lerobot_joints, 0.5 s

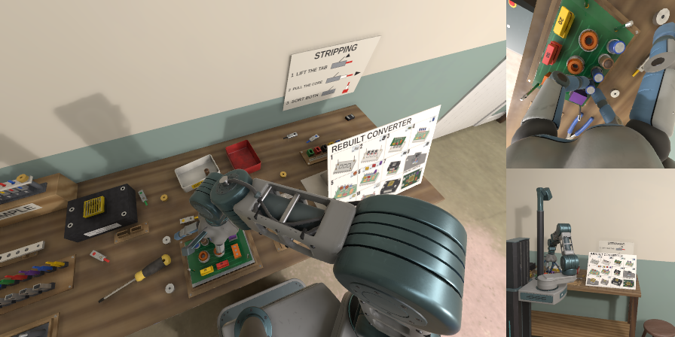R joints -39 -89 22 104 -5 50 55, -75 410 78, -9 2 -100, 22 97 0, 12, tips 0 -17 157, 119 0 142, 0 15 156, -122 0 139. Torso joints 578. Base. Head 70 58. Camera -36 227 696, 18 50 -85, 94 -34 0
{"j1.pos": -38.7, "j2.pos": -88.9, "j3.pos": 22.5, "j4.pos": 103.7, "j5.pos": -5.3, "j6.pos": 49.6, "j7.pos": 54.7, "grip.pos": 8, "thumb_x.pos": 0.0, "thumb_y.pos": -16.6, "thumb_z.pos": 156.6, "index_x.pos": 119.4, "index_y.pos": 0.0, "index_z.pos": 141.9, "middle_x.pos": 0.0, "middle_y.pos": 14.5, "middle_z.pos": 156.3, "ring_x.pos": -122.5, "ring_y.pos": 0.0, "ring_z.pos": 138.9, "t1.pos": 578.1, "forward.pos": 0.0, "left.pos": 0.0, "turn_left.pos": 0.0, "pan.pos": 69.9, "tilt.pos": 58.0}

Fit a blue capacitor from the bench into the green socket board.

{"j1.pos": -39.2, "j2.pos": -88.5, "j3.pos": 23.1, "j4.pos": 104.1, "j5.pos": -5.0, "j6.pos": 49.1, "j7.pos": 53.1, "grip.pos": 0, "thumb_x.pos": 0.0, "thumb_y.pos": -6.5, "thumb_z.pos": 151.7, "index_x.pos": 119.5, "index_y.pos": 0.0, "index_z.pos": 141.8, "middle_x.pos": 0.0, "middle_y.pos": -1.0, "middle_z.pos": 148.0, "ring_x.pos": -122.5, "ring_y.pos": 0.0, "ring_z.pos": 138.8, "t1.pos": 577.8, "forward.pos": 0.1, "left.pos": 0.0, "turn_left.pos": 0.0, "pan.pos": 69.8, "tilt.pos": 58.0}
